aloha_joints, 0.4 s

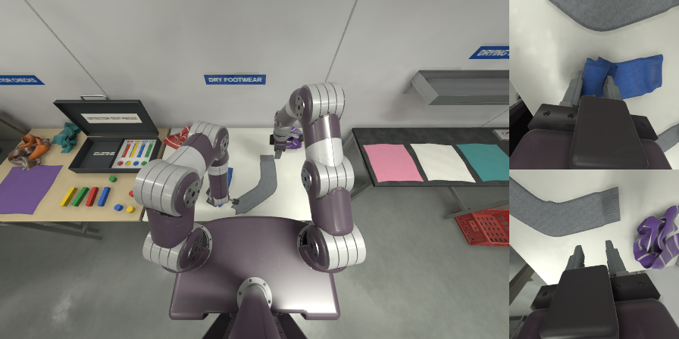R joints -10 57 -13 102 0 33 -78, 504 -113 999, 0 0 -100, 100 -4 0, 42. L joints -17 33 60 105 38 -41 47, 326 202 882, 37 31 -88, 86 -48 19, 41. Torso joints 832. Base. Head 0 60. Camera 9 0 1691, 50 0 -87, 0 -100 0
[-0.295, 0.568, 1.050, 1.841, 0.657, -0.723, 0.818, 0.44, -0.168, 1.003, -0.233, 1.787, 0.006, 0.579, -1.369, 0.45, 0.832, 0.000, 0.000, 0.000, 0.000, 1.048]

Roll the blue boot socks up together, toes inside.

[-0.285, 0.555, 1.096, 1.823, 0.589, -0.781, 0.892, 0.23, -0.168, 1.003, -0.233, 1.786, 0.006, 0.580, -1.369, 0.45, 0.831, 0.000, 0.000, 0.000, 0.000, 1.048]
